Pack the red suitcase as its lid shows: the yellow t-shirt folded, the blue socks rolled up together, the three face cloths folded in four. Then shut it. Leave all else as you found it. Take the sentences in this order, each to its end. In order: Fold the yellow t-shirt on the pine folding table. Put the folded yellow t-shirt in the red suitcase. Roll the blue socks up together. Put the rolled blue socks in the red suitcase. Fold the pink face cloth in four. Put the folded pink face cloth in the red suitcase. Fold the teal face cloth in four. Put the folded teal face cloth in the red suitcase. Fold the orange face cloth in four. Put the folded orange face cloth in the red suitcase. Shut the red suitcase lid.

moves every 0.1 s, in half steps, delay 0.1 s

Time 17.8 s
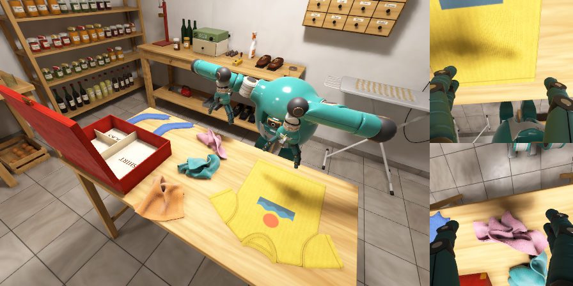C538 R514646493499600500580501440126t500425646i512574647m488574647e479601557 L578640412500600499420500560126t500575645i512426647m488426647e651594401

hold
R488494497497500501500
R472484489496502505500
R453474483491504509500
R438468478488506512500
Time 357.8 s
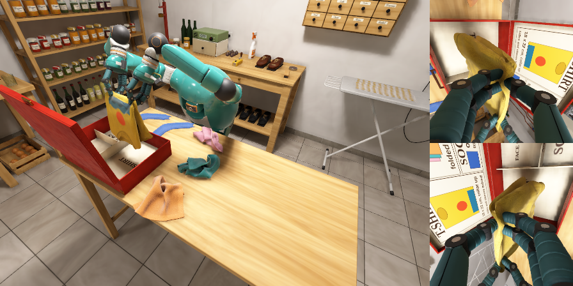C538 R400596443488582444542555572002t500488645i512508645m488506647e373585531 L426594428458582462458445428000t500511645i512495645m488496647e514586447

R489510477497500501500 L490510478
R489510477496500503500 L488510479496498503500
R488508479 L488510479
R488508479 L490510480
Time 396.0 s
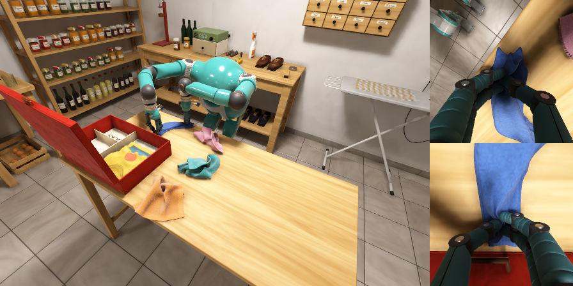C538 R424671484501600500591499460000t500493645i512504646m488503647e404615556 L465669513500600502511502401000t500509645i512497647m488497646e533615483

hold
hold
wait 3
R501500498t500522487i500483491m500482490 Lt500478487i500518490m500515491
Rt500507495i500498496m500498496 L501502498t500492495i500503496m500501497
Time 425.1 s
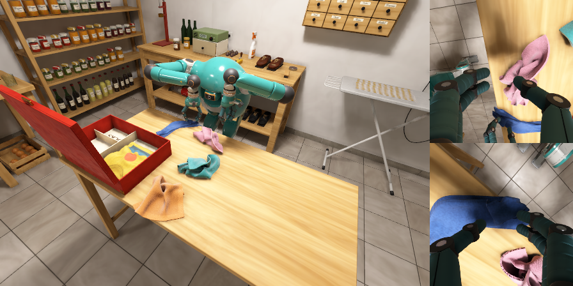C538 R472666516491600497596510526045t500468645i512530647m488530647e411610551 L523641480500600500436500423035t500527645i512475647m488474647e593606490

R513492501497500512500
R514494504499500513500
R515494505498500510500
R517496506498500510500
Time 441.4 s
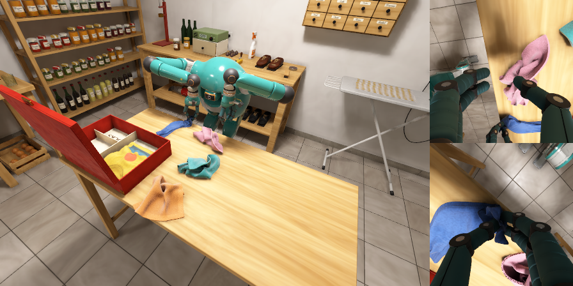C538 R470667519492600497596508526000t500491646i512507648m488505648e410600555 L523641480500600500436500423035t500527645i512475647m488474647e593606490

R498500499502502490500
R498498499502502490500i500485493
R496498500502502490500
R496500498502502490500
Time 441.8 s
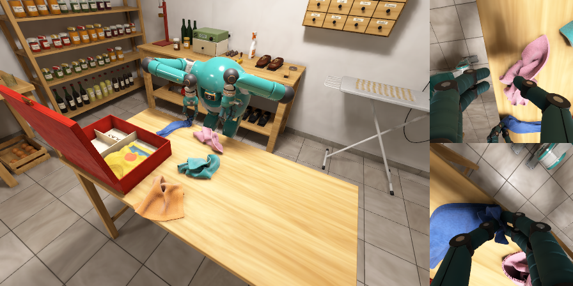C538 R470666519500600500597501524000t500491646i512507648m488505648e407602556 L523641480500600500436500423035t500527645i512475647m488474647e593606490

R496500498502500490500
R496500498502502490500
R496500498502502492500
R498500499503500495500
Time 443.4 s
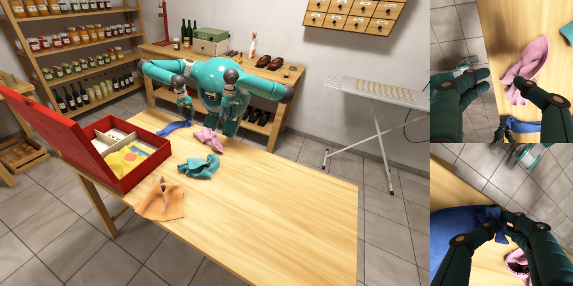C538 R467666518523597504595477520000t500492646i512507648m488505648e397608563 L523641480500600500436500423035t500527645i512475647m488474647e593607489

R495500497501502489500
R494500499501502489500
R494500499503502488500
R494500499503502488500
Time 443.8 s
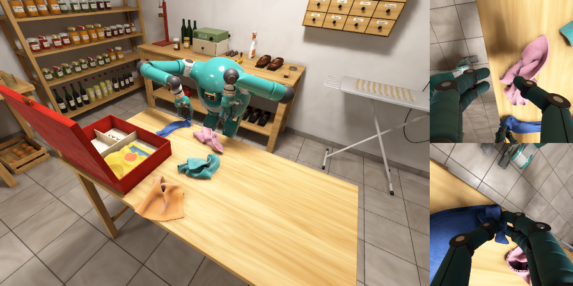C538 R466666518532595506593468518000t500492646i512507648m488505648e394612566 L523641480500600500436500423035t500527645i512475647m488474647e593607489

R496500500503502488500
R496500500501504489500
R494502499501504489500
R494500499503502488500
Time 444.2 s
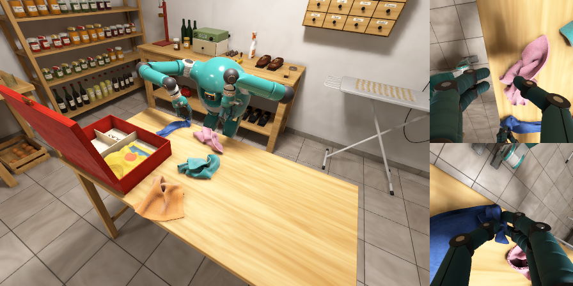C538 R465666518539592506591461516000t500492646i512507648m488505648e392614568 L523641480500600500436500423035t500527645i512475647m488474647e593607489

R495500497503502488500
R495500497501502487500
R494500499501502487500
R496502500503502488500
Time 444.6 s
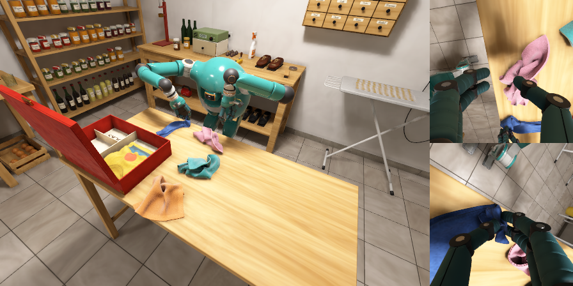C538 R464666517547588507587453513000t500492646i512507648m488506648e390617570 L523641480500600500436500423035t500527645i512475647m488474647e593607489

R496502500502502490500
R494500499501502489500
R494500499501502487500
R495502497501502487500e493508510
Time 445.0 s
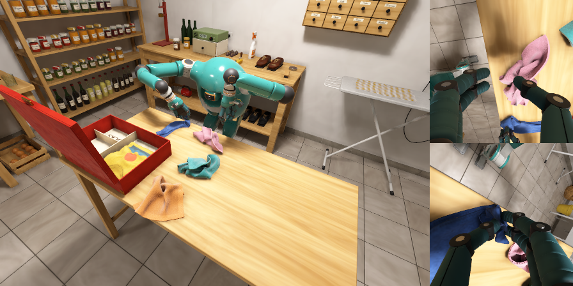C538 R463666517554584507583445512000t500492646i512507648m488506648e388620573 L523641480500600500436500423035t500527645i512475647m488474647e593607489

R495502497501502487500
R494500499501502489500
R494502499501500489500
R494502499501500489500
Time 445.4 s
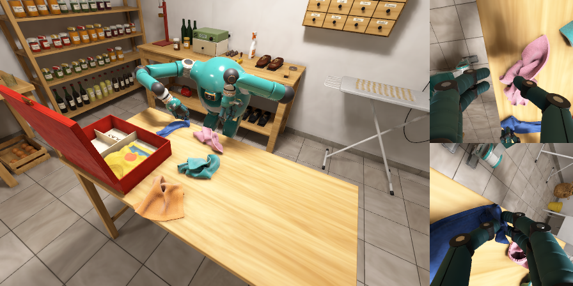C538 R462666517562578507577438510000t500492646i512507648m488506648e386623575 L523641480500600500436500423035t500527645i512475647m488474647e593606489

R496502500501502487500
R496502500501502487500
R496502498501502487500
R495502497501502489500
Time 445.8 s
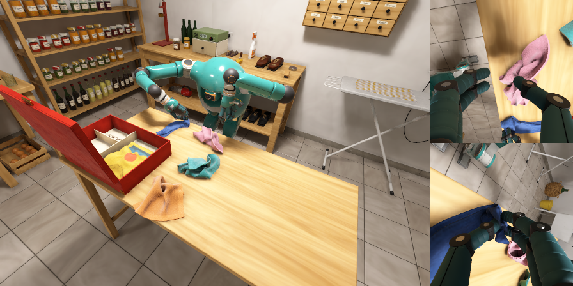C538 R462666517568573508572432509000t500492646i512507648m488506648e385625577 L523641480500600500436500423035t500527645i512475647m488474647e593606489

R494502499501502489500
R494502499501500487500
R494504499503500488500
R496504500503502488500
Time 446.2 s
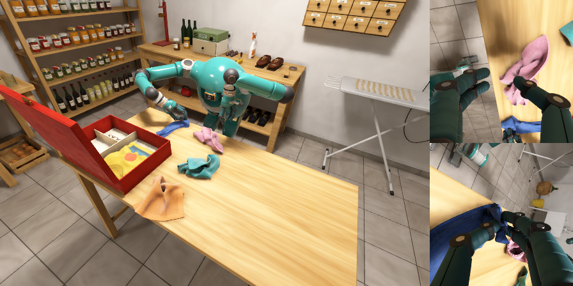C538 R460667517575566508566425507000t500492646i512507648m488506648e384630579 L523641480500600500436500423035t500527645i512475647m488474647e593606490

R496502498501502489500
R496502500501502489500
R496502500501502489500
R496504498500502491500
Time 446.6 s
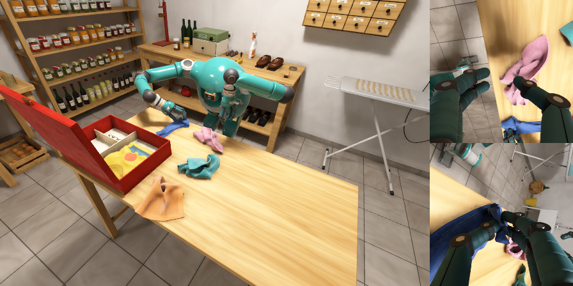C538 R460667517579560507560420506000t500492646i512508648m488506648e383632580 L523641480500600500436500423035t500527645i512475647m488474647e593606489

R496502498501500494500
hold
hold
hold
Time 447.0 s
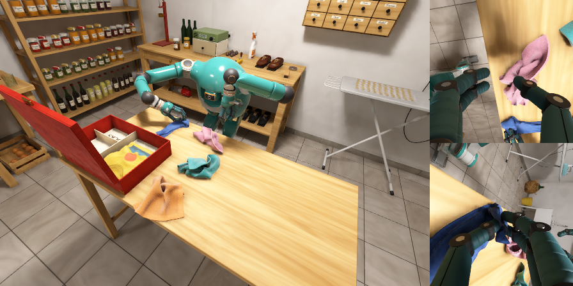C538 R459667517582557507557418505000t500492646i512508648m488506648e383634581 L523641480500600500436500423035t500527645i512475647m488474647e593606489

R498502499
R496504498499500502500
R494504499
R492504498501500503500
hold
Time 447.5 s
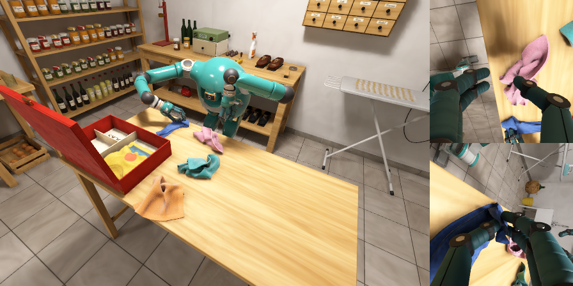C538 R458668516581558507558419505000t500492646i512508648m488506648e383634581 L523641480500600500436500423035t500527645i512475647m488474647e593606490

hold
hold
R498500499499500502500t500515492i500486493m500486492
R496498500t500508496i500493496m500493496
R496496500499498502500t500497499i500503498m500504498
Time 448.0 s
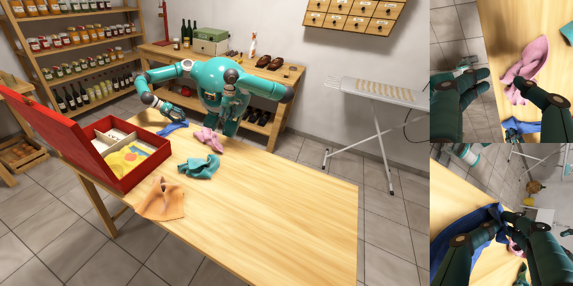C538 R458668516580559507559419505000t500492645i512508648m488506648e383634581 L523641480500600500436500423035t500527645i512475647m488474647e593606490

Rt500492500i500507498m500509498
R498498499499500502500t500491501i500507499m500509499
R496498498t500493501m500507500
R498498499499500502500t500497500i500502500m500503500
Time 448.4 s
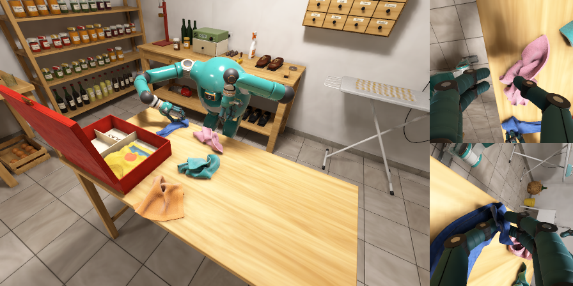C538 R457668516580560508560420506010t500486645i512513646m488513646e383633581 L523641480500600500436500423035t500527645i512475647m488474647e593606490

R500498500
Rt500501500m500499500
hold
R498500499e499494502
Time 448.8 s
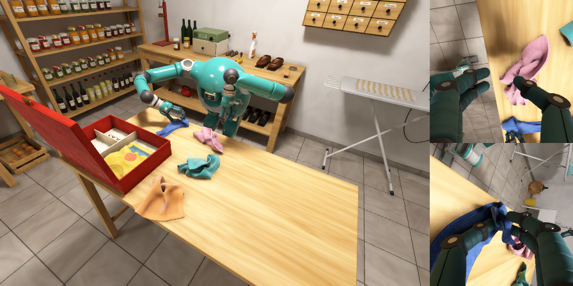C538 R457668516579561507560420506014t500484646i512515646m488515646e383633581 L523641480500600500436500423035t500527645i512475647m488474647e593606490

R494500499e499494502
R487500499e498496504
R484500497e499498502
R482498496501498503500
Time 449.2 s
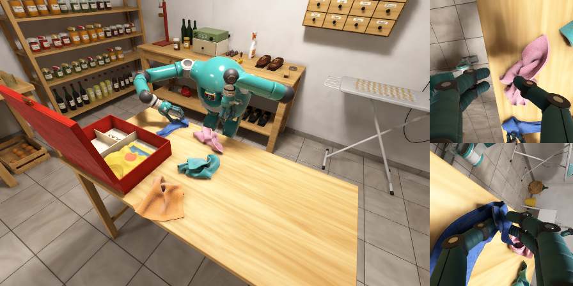C538 R455668516579561507560420506014t500484646i512515646m488515646e383632581 L523641480500600500436500423035t500527645i512475647m488474647e593606490

R484498497
R486498498500498504500
R487496499499498506500
R490496498499496506500
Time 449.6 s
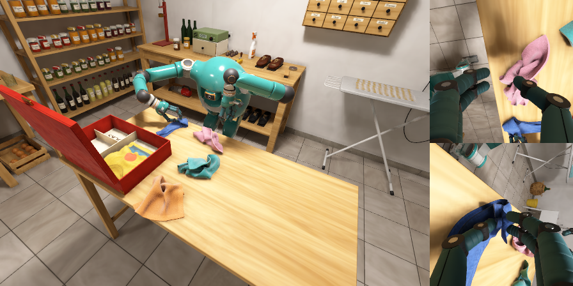C538 R451667515577563509562422507014t500484646i512515646m488515646e383631581 L523641480500600500436500423035t500527645i512475647m488474647e593606490

R492496498499496506500
R492494498498498508500
R494494499498498508500
R496494498499498506500
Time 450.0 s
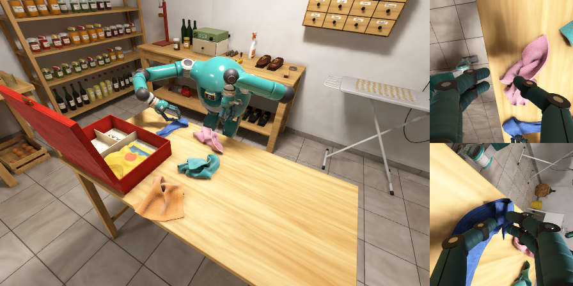C538 R449666515574567510566426509014t500484646i512515646m488515646e383629580 L523641480500600500436500423035t500527645i512475647m488474647e593606490

R498494499500498504500
R500496500500498504500
R500498500
hold
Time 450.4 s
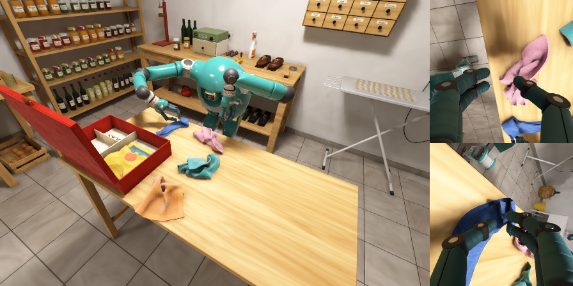C538 R449665515571569511569428510014t500484646i512515646m488515646e384627579 L523641480500600500436500423035t500527645i512475647m488474647e593606490

hold
hold
hold
hold
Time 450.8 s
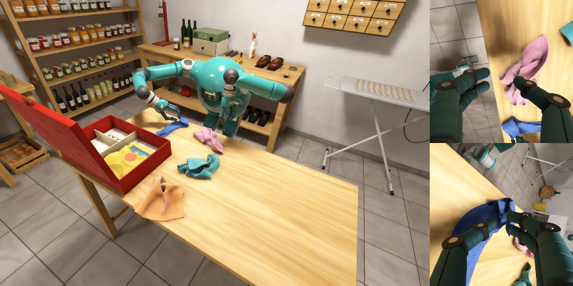C538 R449665515571569511569428510014t500484646i512515646m488515646e384627579 L523641480500600500436500423035t500527645i512475647m488474647e593606490

hold
hold
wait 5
R502496501498500504500t500497500i500502500m500503500
R502490501498500510500t500492500i500508500m500508500
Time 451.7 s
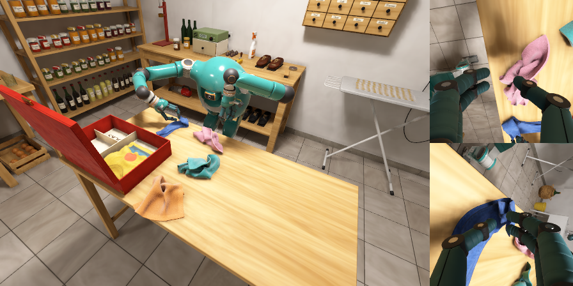C538 R449665515571570511569428510014t500484646i512515646m488515646e384627579 L523641480500600500436500423035t500527645i512475647m488474647e593606490

R504484502497500516500
R504482500498500519500
R506484501498498519500
R508486502498498519500
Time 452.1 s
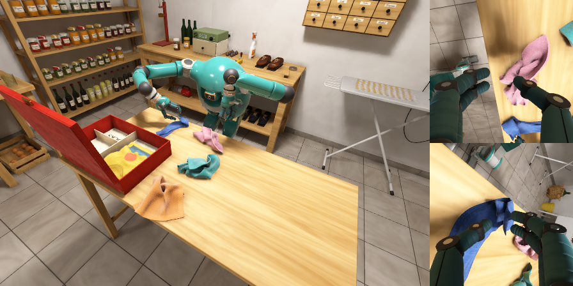C538 R449662515564576509576436511028t500477646i512522646m488522646e384623578 L523641480500600500436500423035t500527645i512475647m488474647e593606490

R508488502497498521500
R508492502497498521500
R511496501496500518500
R512498499496500518500e510474489
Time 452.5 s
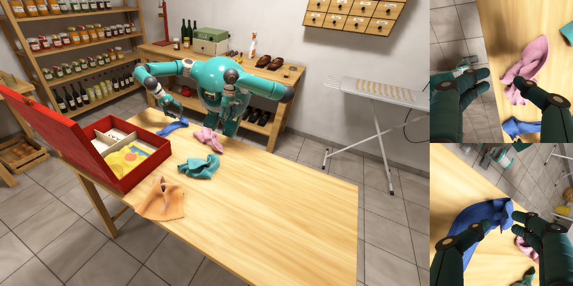C538 R451660515552585508584448514029t500476646i512523646m488523646e386618576 L523641480500600500436500423035t500527645i512475647m488474647e593606490

R513498500497498521500
R518500499497498521500
R521500499496498518500
R521502499496498518500
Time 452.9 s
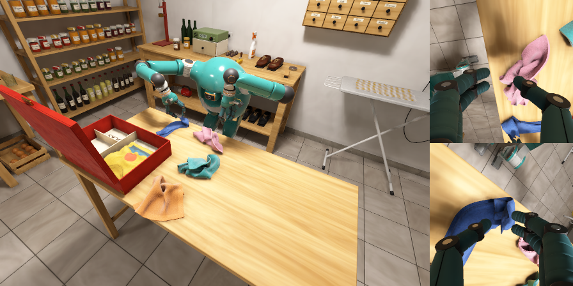C538 R454660515537593506591462516029t500476646i512523646m488523646e390612571 L523641480500600500436500423035t500527645i512475647m488474647e593606489

R521502499498498519500
R523502498497500521500
R523502498497500521500
R521502499496498518500
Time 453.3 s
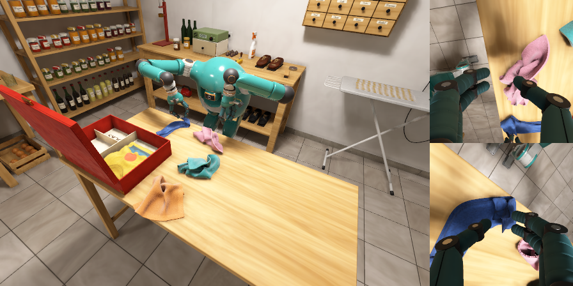C538 R458660514525597504595474518029t500476646i512523646m488523646e393609567 L523641480500600500436500423035t500527645i512475647m488474647e593606489

R518504499496498518500
R517504501497498521500
R517502501497500521500
R514504502496500518500
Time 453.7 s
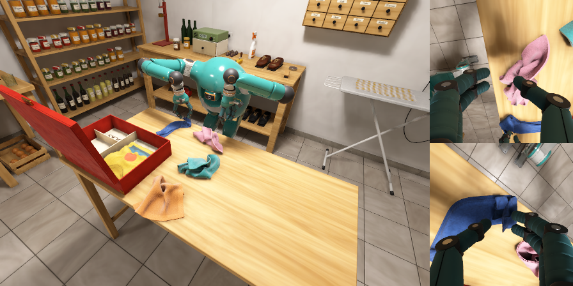C538 R462661514509600502598491519029t500476646i512523646m488523646e401604561 L523641480500600500436500423035t500527645i512475647m488474647e593606489

R513506501496500518500
R510508502498500519500
R511508501495500520500e531480481
R512508503495500520500e530480483
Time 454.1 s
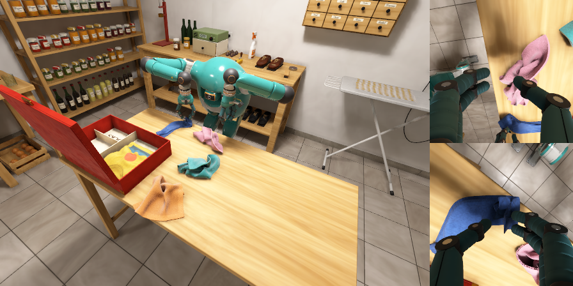C538 R464662514497600499598503519029t500476646i512523646m488523646e405602558 L523641480500600500436500423035t500527645i512475647m488474647e593606489

R507506503497500516500e524486487
R505506503499500511500
hold
R500500500499500502500
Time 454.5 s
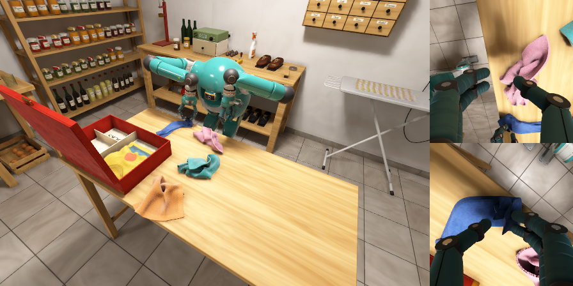C538 R465664515486599497597515519029t500476646i512523646m488523646e410599555 L523641480500600500436500423035t500527645i512475647m488474647e593607489

hold
R500500500
R500502500
R496506500500504500500
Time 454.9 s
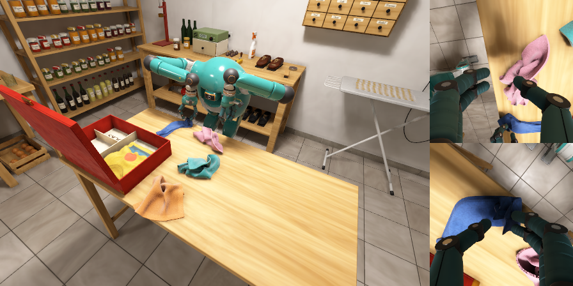C538 R465664515485599496597516519029t500476646i512523646m488523646e411599555 L523641480500600500436500423035t500527645i512475647m488474647e593606489

R492508498498510499500
R491510500498516499500
R491512500498520499500
R493508501498522499500
